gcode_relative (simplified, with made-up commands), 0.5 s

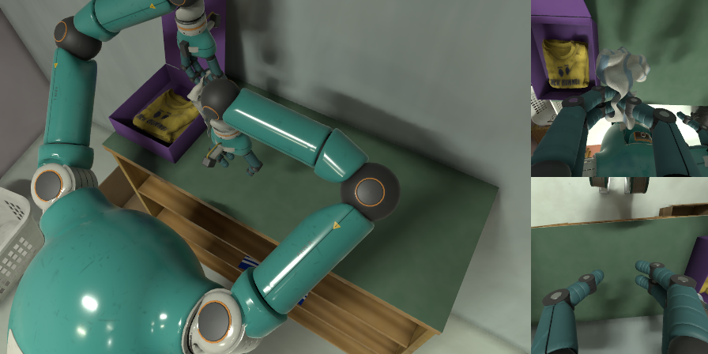R 375 -14 1000, 9 5 -99, -8 100 4, 44, tips 0 -31 146, 12 30 147, -12 30 147. L 466 145 1096, 0 0 -100, 8 -100 0, 0, tips 0 4 141, 12 -8 145, -12 -7 145. Base. Camera 14 -426 1758, 41 38 -83, 61 -79 -6

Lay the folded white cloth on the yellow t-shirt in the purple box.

T1 G91 G1 X0.0 Y0.0 Z0.0 A0.0 B0.0 C0.0 S44.4
M100 (base) -5.3 62.5 -0.1
